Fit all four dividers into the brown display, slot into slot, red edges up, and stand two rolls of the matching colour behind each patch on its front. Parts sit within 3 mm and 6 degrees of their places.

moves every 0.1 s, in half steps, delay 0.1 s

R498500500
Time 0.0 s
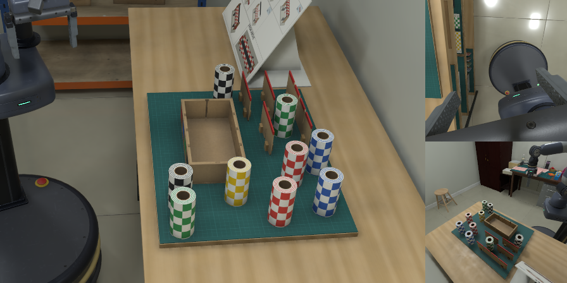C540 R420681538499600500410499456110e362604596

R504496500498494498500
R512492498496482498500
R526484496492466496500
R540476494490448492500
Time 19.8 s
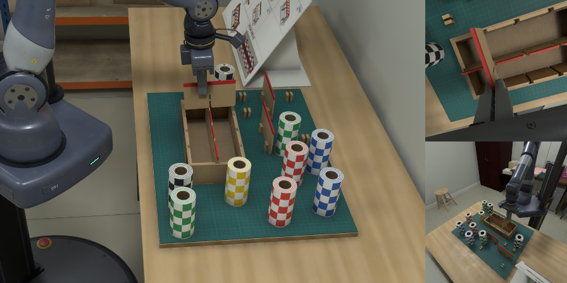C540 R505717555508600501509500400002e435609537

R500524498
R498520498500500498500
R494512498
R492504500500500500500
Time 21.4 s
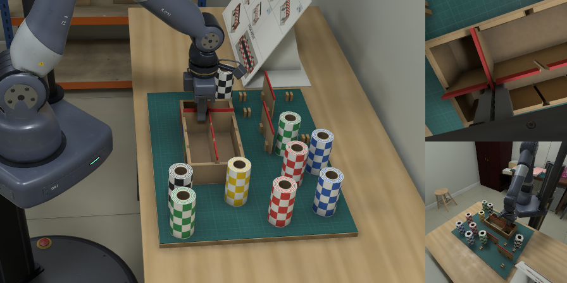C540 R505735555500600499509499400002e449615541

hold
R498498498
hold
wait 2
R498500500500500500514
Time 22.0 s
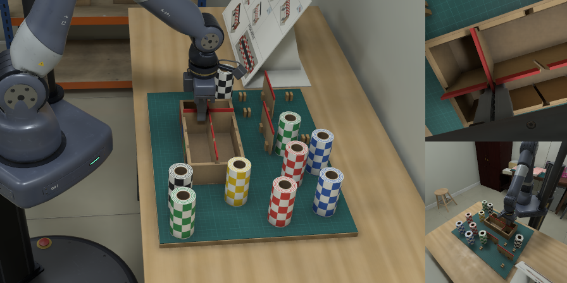C540 R505735555500600499509499400002e449615540

hold
hold
hold
hold
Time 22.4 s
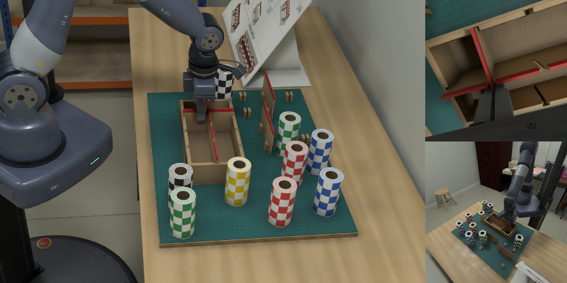C540 R505735555500600499509499400006e449615541

hold
hold
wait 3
R500490498
R500474498
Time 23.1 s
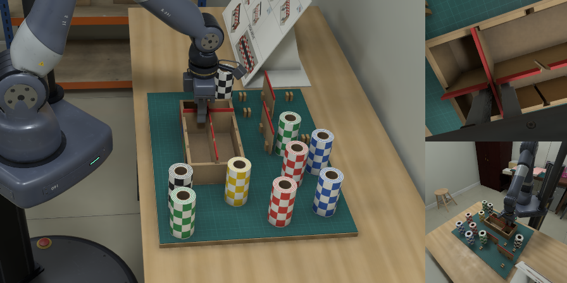C540 R505735555500600499509499400016e449615541

R500456500502498500500
R502438502502496500500
R512436508500486500500
R532452520500466500500
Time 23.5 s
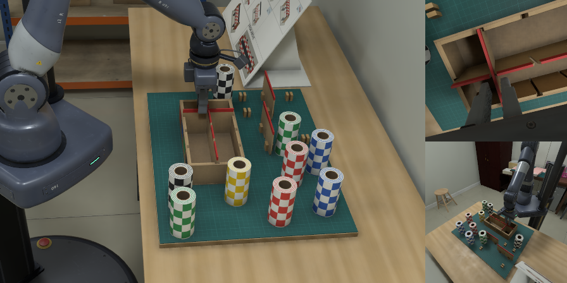C540 R505724556500600500512500401016e442612539

R552474532500446500500
R568492540500428500500
R576504546500418500500
R578510548500418498500
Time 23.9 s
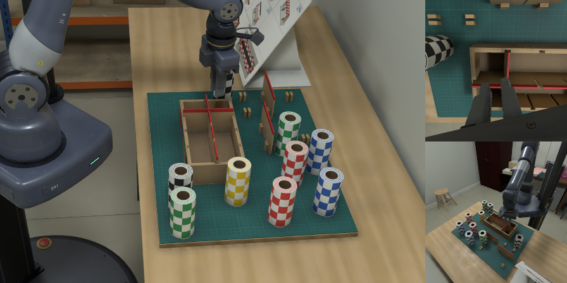C540 R518720563499600500554500416016e452617543

R578510548500418498500
R578510546500416498500
R576512546500416500500
R572510546500420500500
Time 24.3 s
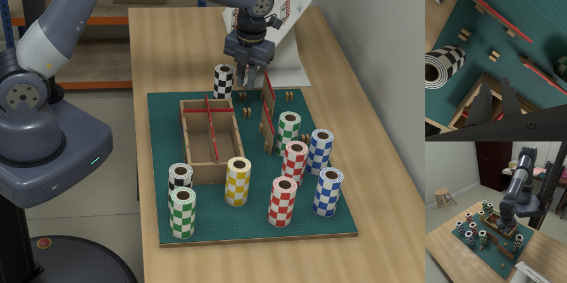C540 R533722573500600500590500456016e462625548

R564508540500432498500
R546506528502450498500
R526502516502468498500
R512500506
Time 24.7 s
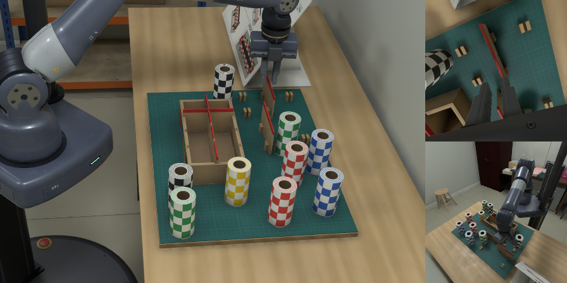C540 R548724582499600500600501508016e474637554

hold
R498498498500500500500
hold
hold
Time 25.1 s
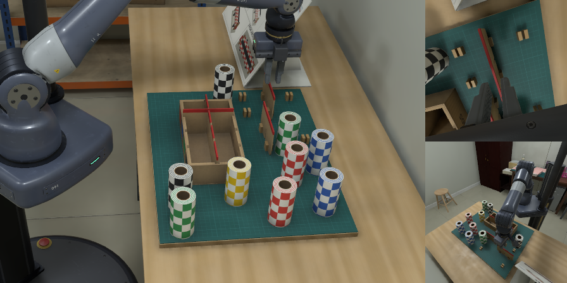C540 R549724582500600500599500512016e474638554

R498514500
R498530500
R496544500
R496546498
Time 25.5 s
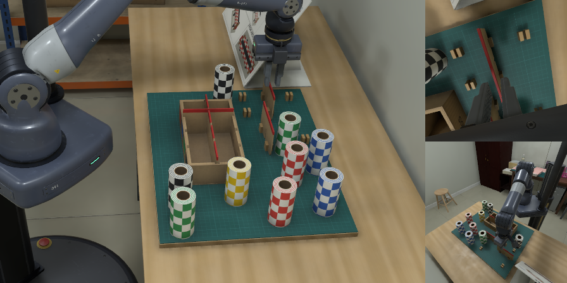C540 R549728582500600500599500511016e475640555

R498536498
R498522498
R498510500
hold
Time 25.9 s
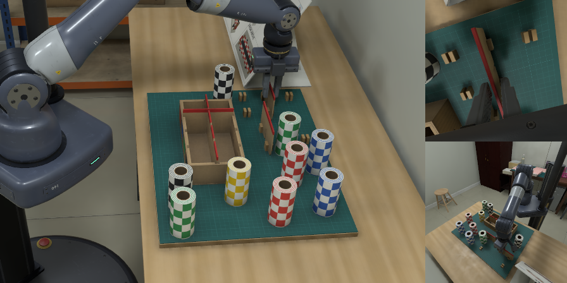C540 R549736582500600500599500511016e477642555

hold
R498498498500500500484
hold
hold
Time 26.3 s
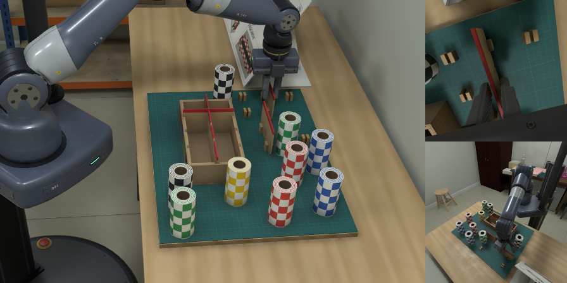C540 R549736582500600500599500511007e477642555

R498498500
hold
hold
hold
R498478498
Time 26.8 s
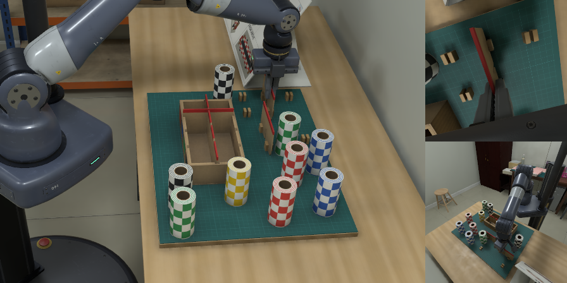C540 R549736582500600500599500511002e477642555

R498452498
R494426496500502498500
R490410492500508500500
R482408486500516500500
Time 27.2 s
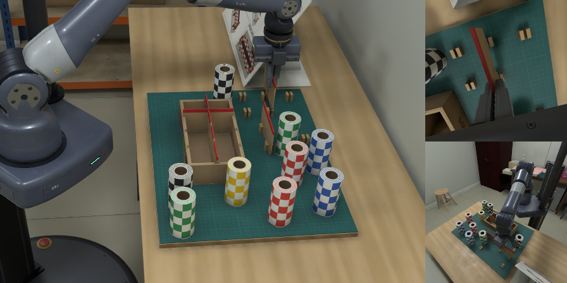C540 R548721581500600500600500509002e473636554

R474420478502526500500
R466438468502534500500
R458452458502544500500
R446470450502554500500
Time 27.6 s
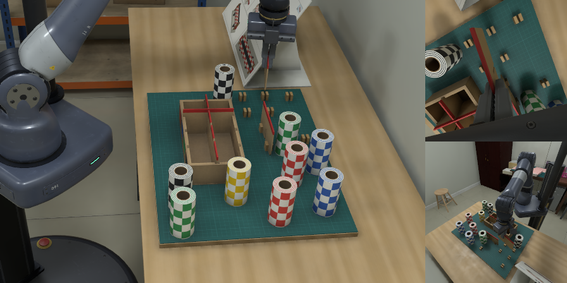C540 R541708575501600501599499483002e464626548

R438484442504562500500
R432498434504570500500
R428510430504578498500
R424518428502580498500
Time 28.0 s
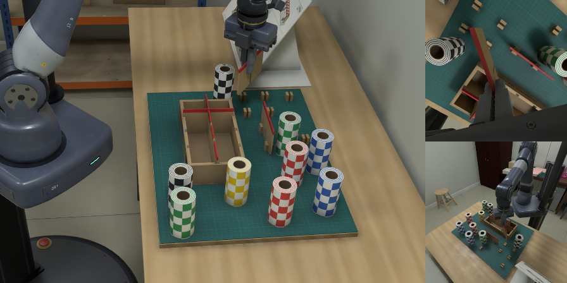C540 R527707561503600503577500436002e450615540

R420522424502584498500
R426522426502580498500
R430522430502576496500
R446516446500556498500
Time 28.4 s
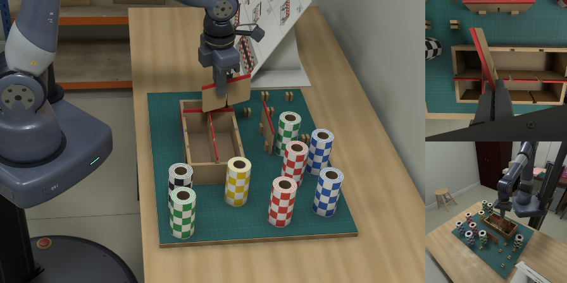C540 R511712546508600502527500404002e436609534

R462510464500538500500
R482504482500520500500
R494500494
hold
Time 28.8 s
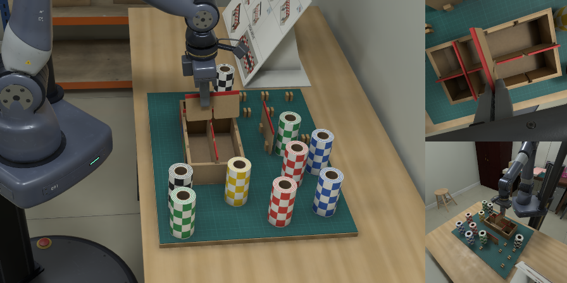C540 R506714541508600500509500400002e432607532

hold
R498510498
R496522498
R496528498
R498528498
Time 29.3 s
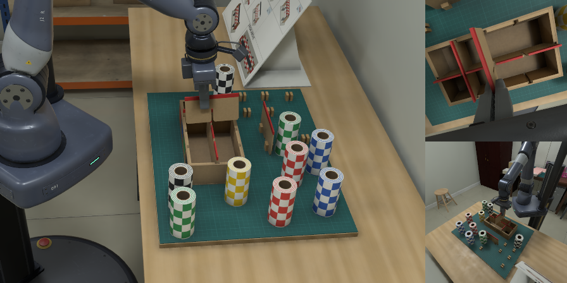C540 R506717541508600500510500400002e434608532

R500524498
R498520500
R494512500
R490504498
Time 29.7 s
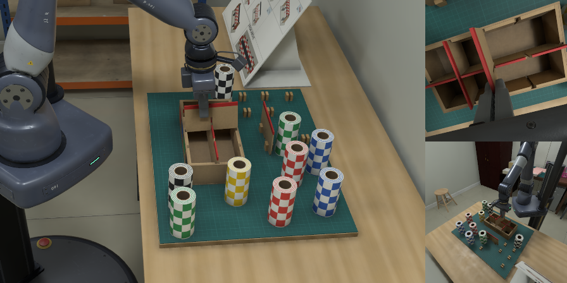C540 R506722541508600500510500400002e437609533

R494502498500500504500
R500504498498500510500
R502508498498500512500
R502514500500500510500
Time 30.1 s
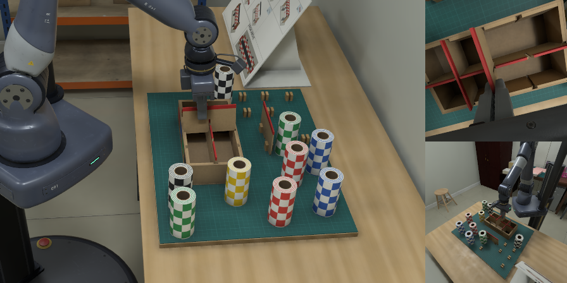C540 R505723541503600500510499400002e440610533

R502524498
R500534498
R498538498
R496538500
